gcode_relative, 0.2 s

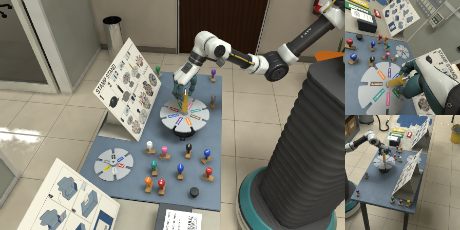R 576 -256 201, 0 -1 -100, 95 32 0, 29, tips 15 25 124, 24 69 125, 6 69 125, -10 41 64, -21 39 58. Base. Camera 855 491 888, -20 -68 -71, -95 30 -1

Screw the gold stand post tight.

G91 G1 X0.0 Y-0.3 Z-0.3 A0.0 B-0.1 C21.3 S29.4
M100 (ring) 0.0 0.0 1.2
